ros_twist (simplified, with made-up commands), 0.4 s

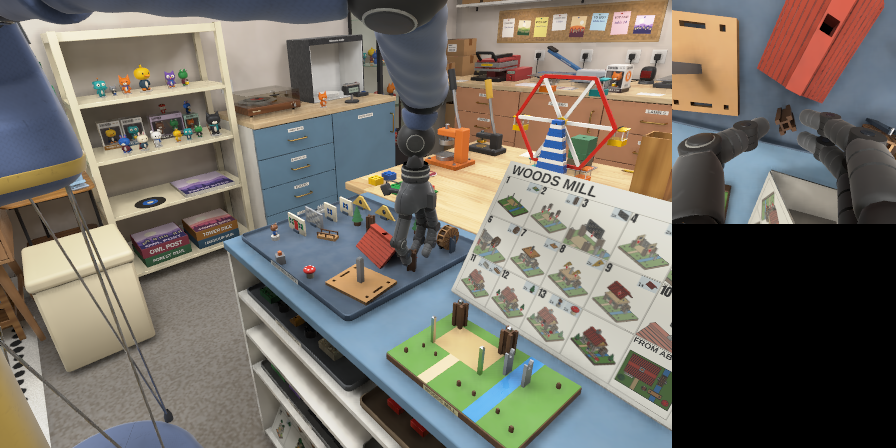R 677 -550 56, -1 0 -100, 100 2 -1, 35, tips 0 -29 176, 15 28 178, -15 28 178. Camera -47 -1036 544, 63 64 -43, 69 -72 -7

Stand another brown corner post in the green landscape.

twist: {linear: {x: 0.001, y: 0.001, z: 0.000}, angular: {x: 0.00, y: 0.00, z: 0.00}}
gripper: {position: 0.018}
thumb: {thumb_x: 0.000, thumb_y: 0.030, thumb_z: 0.000}
index: {index_x: 0.000, index_y: -0.029, index_z: 0.000}
middle: {middle_x: 0.000, middle_y: -0.030, middle_z: 0.000}
